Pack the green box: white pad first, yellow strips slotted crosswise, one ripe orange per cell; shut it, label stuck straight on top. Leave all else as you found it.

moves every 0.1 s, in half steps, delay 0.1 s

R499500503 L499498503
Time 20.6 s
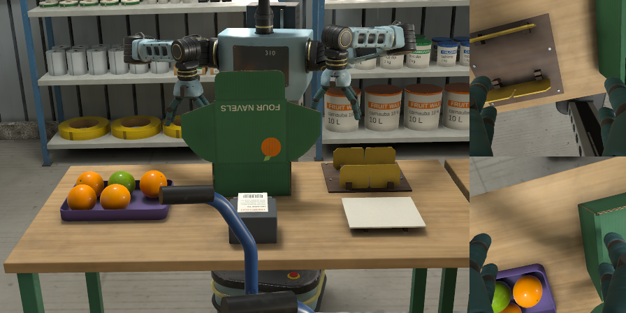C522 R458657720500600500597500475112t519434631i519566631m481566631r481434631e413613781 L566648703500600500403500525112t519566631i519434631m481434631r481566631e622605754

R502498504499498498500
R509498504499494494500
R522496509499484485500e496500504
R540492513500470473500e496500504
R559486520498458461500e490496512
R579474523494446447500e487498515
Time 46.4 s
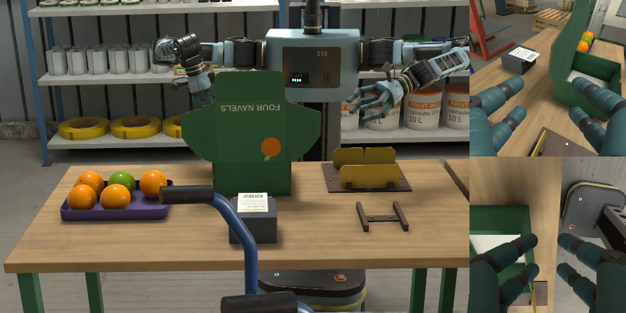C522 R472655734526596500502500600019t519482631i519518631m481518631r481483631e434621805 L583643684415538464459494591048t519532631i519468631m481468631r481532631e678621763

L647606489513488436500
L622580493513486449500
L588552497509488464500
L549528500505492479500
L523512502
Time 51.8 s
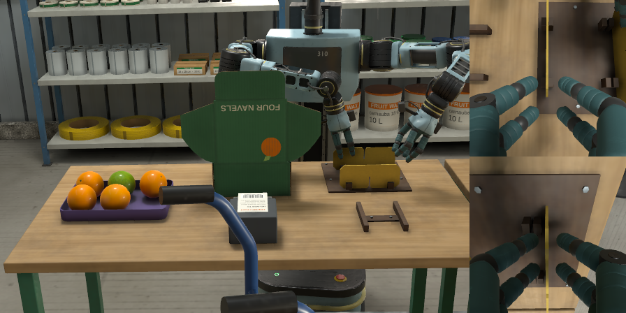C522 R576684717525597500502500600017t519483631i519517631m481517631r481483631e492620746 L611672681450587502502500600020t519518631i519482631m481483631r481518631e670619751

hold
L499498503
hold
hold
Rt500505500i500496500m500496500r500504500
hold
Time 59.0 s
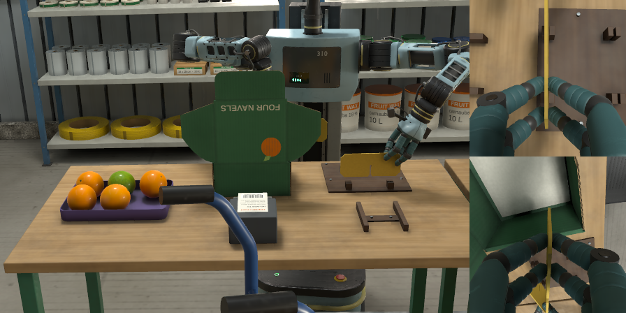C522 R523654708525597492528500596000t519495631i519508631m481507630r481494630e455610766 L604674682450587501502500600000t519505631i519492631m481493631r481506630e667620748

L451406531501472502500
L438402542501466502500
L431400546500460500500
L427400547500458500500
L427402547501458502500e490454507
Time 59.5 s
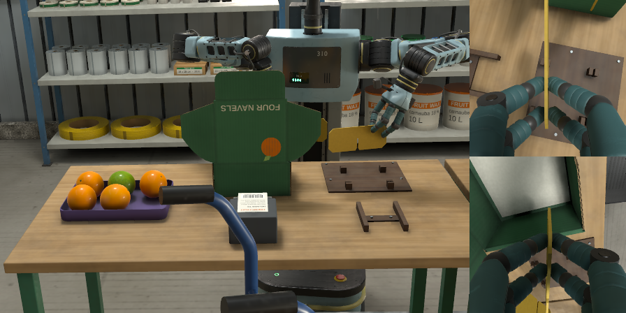C522 R523654708525597493528500596000t519495631i519508631m481507630r481494630e455610766 L593654688451587490479500598000t519505631i519492631m481493631r481506630e669613752

L427406550499458503500e482446504
L427414550499458503500
L425422551498456501500
L419434552501454502500
L413448554501452502500
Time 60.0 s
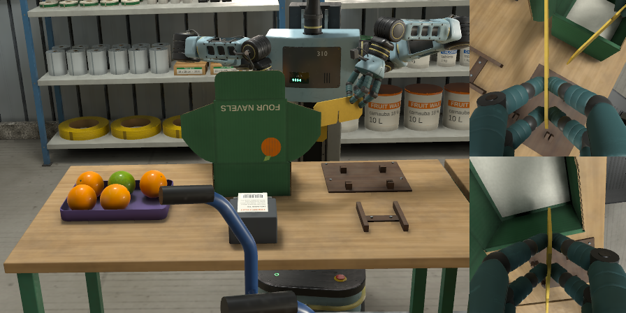C522 R523654708525597493528500596000t519495631i519508631m481507630r481494630e455610766 L578635698457586475450500587000t519505631i519492631m481493631r481506630e666602753

L407464560501448502500e432422494
L401480565499444503500e414414498
L395496568498440501500
L392510570498438501500
L390518571499436503500
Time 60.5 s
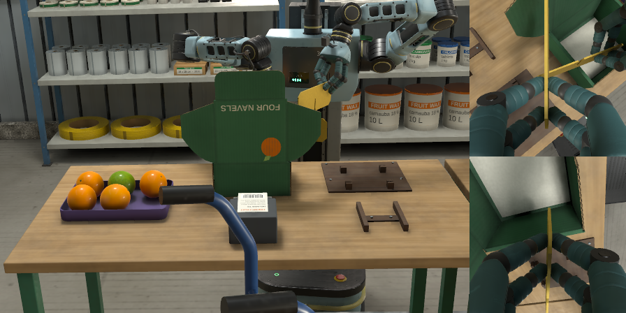C522 R523654708525597493528500596000t519495631i519508631m481507630r481494630e455610766 L557630710470586459420501560000t519505631i519492631m481493631r481506630e650585752

L396522565499440503500
L427516547499456503500
L462510528
hold
hold
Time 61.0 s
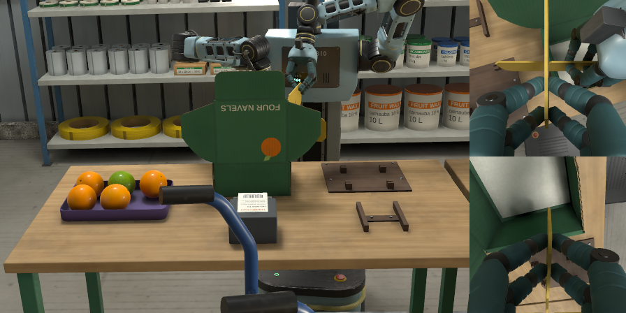C522 R522654708525597492528500596000t519495631i519508631m481507630r481494630e455610766 L541633720485586451405501531000t519505631i519492631m481493631r481506630e625573754

hold
hold
hold
hold
L504498500
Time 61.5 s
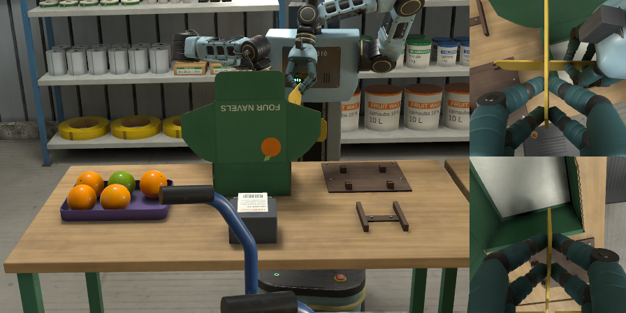C522 R522654708525597492528500596000t519495631i519508631m481507630r481494630e455610766 L541633720484586451405500531000t519505631i519492631m481493631r481506630e625573754

hold
hold
hold
hold
L498506501500500496500
L494514501498500492500
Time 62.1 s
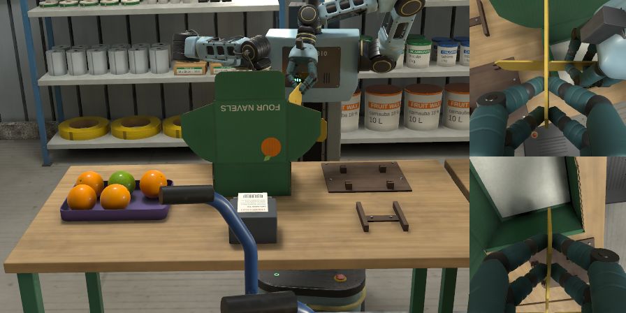C522 R522654708525597492528500596000t519495631i519508631m481507630r481494630e455610766 L541633720484586451405500531000t519505631i519492631m481493631r481506630e625573754

L494526501498500492500e473498500
L496536500
L500544500
L501548502
L504548503
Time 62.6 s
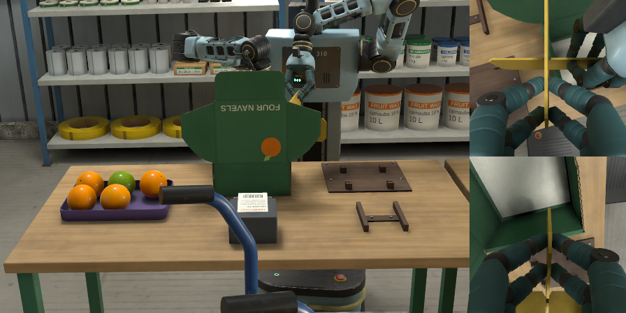C522 R522654708525597492528500596000t519495631i519508631m481507630r481494630e455610766 L540640719488586451405504531000t519505631i519492631m481493631r481506630e621573753

L502548504
L502544504
L501542502
L503538501
L503536501
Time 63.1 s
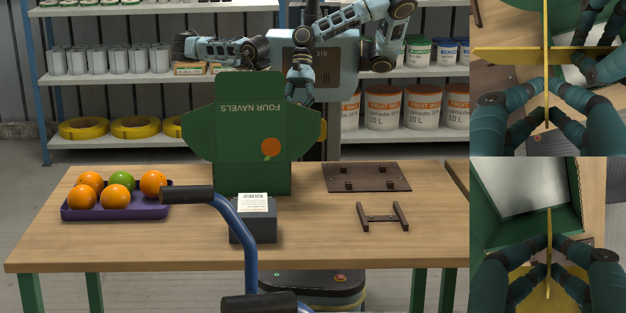C522 R522654708525597492528500596000t519495631i519508631m481507630r481494630e455610766 L540650719488586451405504531000t519505631i519492631m481493631r481506630e619575751

L503526501
hold
hold
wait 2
Lt500494497i500510495m500510495r500492496
Lt500501500i500501500m500499500r500499500
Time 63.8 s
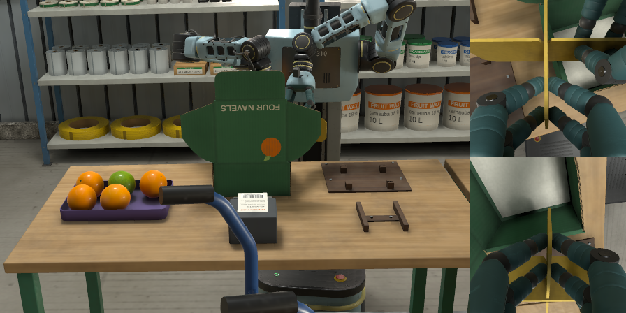C522 R522654708525597492528500596000t519495631i519508631m481507630r481494630e455610766 L540654719488586451405504531000t519505631i519492631m481493631r481506630e617576750

Lt500502500i500498500m500498500r500502500
Lt500504500i500496500m500496500r500504500
Lt500509500i500492500m500492500r500509500
hold
Li500497500m500496500r500505500
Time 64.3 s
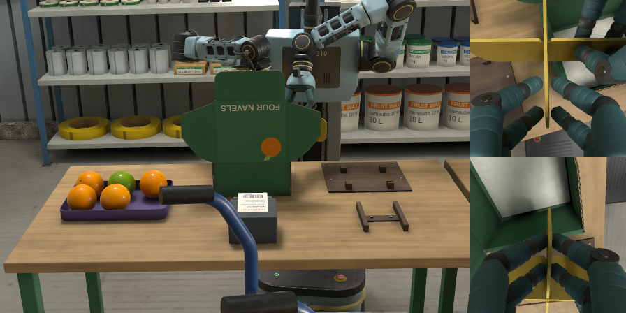C522 R522654708525597492528500596000t519495631i519508631m481507630r481494630e455610766 L540654719488586451405504531011t519513631i519486631m481486631r481513631e617576750

hold
hold
hold
L504474518
L511450530e518482522
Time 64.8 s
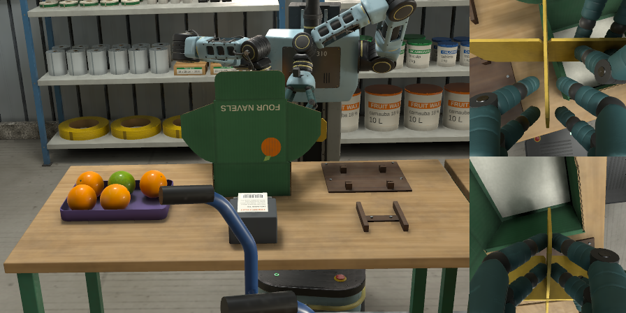C522 R522654708525597492528500596000t519495631i519508631m481507630r481494630e455610766 L540654719488586451405504531016t519516631i519484631m481484631r481516631e617576750

L521438537501494502500e530478530
R499498503 L536442531503486505500e538480528
R485500496500496500500r500518490 L558456518507470510500e555488524
R466502490500492500500 L580468505510456515500
R450506485500488500500 L596478495512444516500
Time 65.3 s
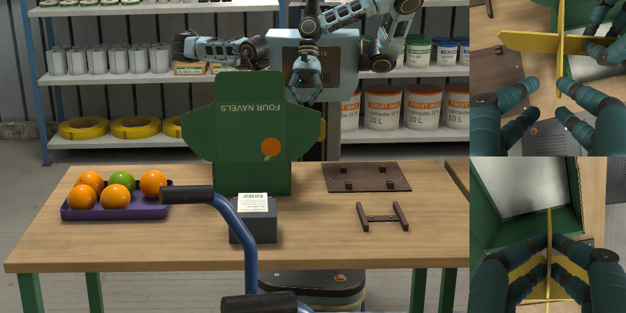C522 R521654708525597493526500596000t519495631i519508631m481507630r481494630e455610767 L547643725489587451402500521016t519516631i519484631m481484631r481516631e624572755

R440506483500486500500 L601482492513440518500
R436504483500484500500 L604484493514438520500e588524510
R433504482500482500500 L606484492514438520500e592536505
R435504481501482502500 L606484492514438520500e594548500
R435506481501482502500 L607484491513438518500e590552506
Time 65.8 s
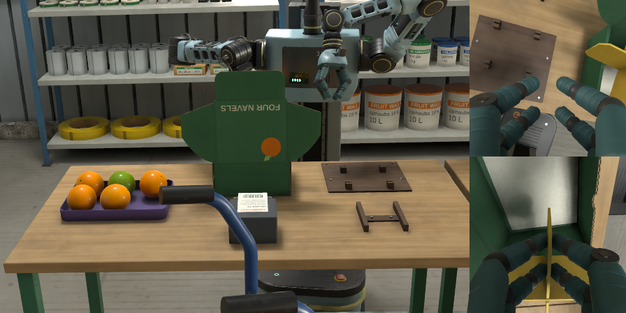C522 R508655704526596496515500599000t519495631i519508631m481507630r481494630e451613769 L568639723496590457404485478016t519516631i519484631m481484631r481516631e643575759

R435504481501484502500 L606484489513438518500e586556511
R435504481500484500500 L607486491513438518500e583562514
R436504483500484500500 L606484492513436518500e579562519
R441504485501486502500 L606484492513436518500e572568520
R460502491499490503500 L605484490513438518500e567570522
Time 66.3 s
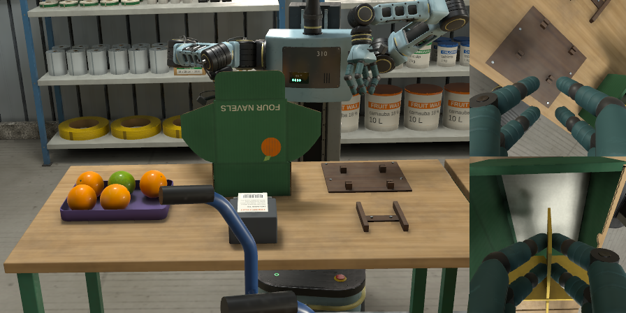C522 R494657700526596500503499600000t519495631i519508631m481507630r481494630e450615770 L591636721500594465426477437016t519516631i519484631m481484631r481516631e662587762

L606486489513438518500
L607486491513438518500
L601486492513440518500
R501500502 L573490495511456513500
hold
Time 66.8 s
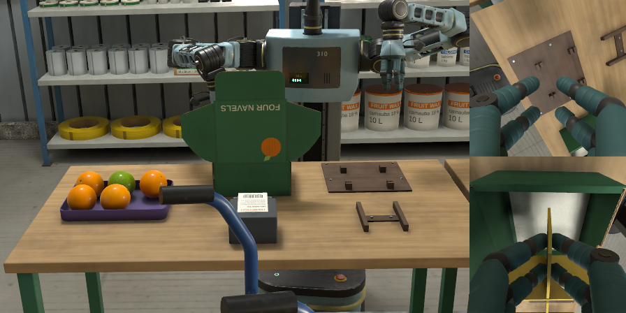C522 R490657699525597501500499600000t519495631i519508631m481507630r481494630e450615770 L612633719499597474463476410016t519516631i519484631m481484631r481516631e675602768

hold
hold
hold
hold
hold
hold
